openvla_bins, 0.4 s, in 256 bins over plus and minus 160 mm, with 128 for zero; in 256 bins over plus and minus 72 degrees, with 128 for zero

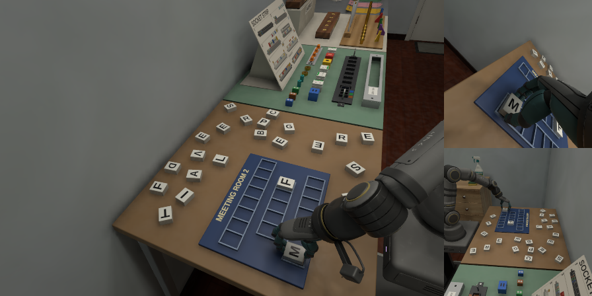R 149 211 545, 16 73 67, -89 -20 42, 34, tips 11 16 104, 17 62 105, 3 63 105. Base. Camera 556, -6 -76 -65

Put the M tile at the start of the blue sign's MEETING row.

131 131 133 124 123 135 61 128 130 128 128 128 128 128 128 128 128 128 128
